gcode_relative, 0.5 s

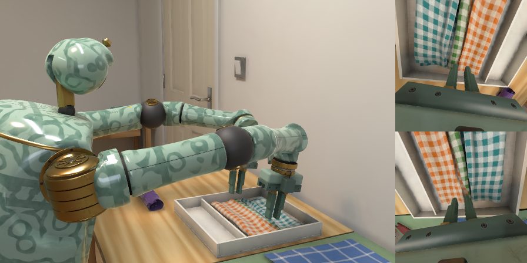R 651 -106 60, -19 5 -98, 98 -3 -19, 16. L 654 99 62, -17 -7 -98, -99 3 17, 16. Base. Camera 18 -980 521, 42 88 -21, 90 -43 -1

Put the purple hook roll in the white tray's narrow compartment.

T1 G91 G1 X-52.2 Y-0.7 Z31.2 A0.1 B-5.3 C0.5 S15.9
T2 G91 G1 X-52.1 Y0.8 Z31.0 A0.5 B-4.3 C0.5 S15.9
